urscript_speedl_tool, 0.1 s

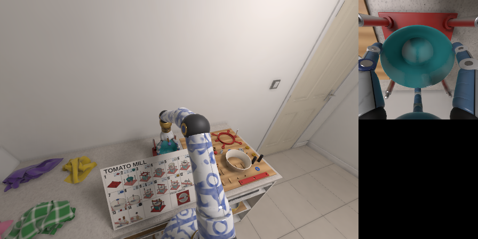R -85 636 580, -2 100 -1, -97 -2 23, 142, tips 0 -83 145, 70 39 146, -70 39 147. Base. Camera 1621, 0 57 82, 100 0 0

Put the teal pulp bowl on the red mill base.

speedl(in_tool([-0.003, 0.009, 0.056, 0.00, 0.00, 0.00]), a=5)
rq_move(20)
set_thumb([0.000, 0.000, 0.000])
set_index([0.000, 0.000, 0.000])
set_middle([0.000, 0.000, 0.000])
set_base([0.000, 0.000, 0.00])
